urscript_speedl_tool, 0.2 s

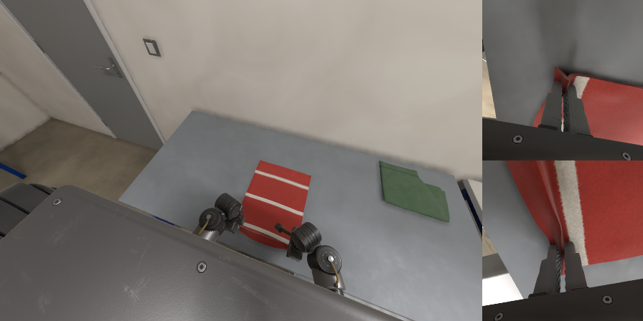R 212 811 126, 0 100 0, 38 0 93, 7. L -16 810 218, 16 99 -6, 38 0 92, 5. Base. Head 20 54. Camera 1626, 0 81 58, 100 0 0

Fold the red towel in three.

speedl(in_tool([0.000, 0.000, 0.000, 0.00, 0.00, 0.00]), a=5) # right
rq_move(240) # right
speedl(in_tool([0.000, 0.000, 0.000, 0.00, 0.00, 0.00]), a=5) # left
rq_move(255) # left
set_base([0.000, 0.000, 0.00])
set_head([0.00, 0.00])
